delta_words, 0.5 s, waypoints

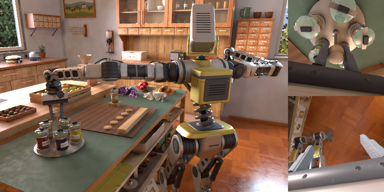R 577 327 1516, 0 100 0, 96 0 28, 110. L -423 399 1003, 0 100 -1, -89 -1 -45, 33. Base. Camera 555, 0 28 96, 100 -1 0

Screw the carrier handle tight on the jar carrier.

R left 1 near 1 L right 0 cw 45 close 12 B500500500
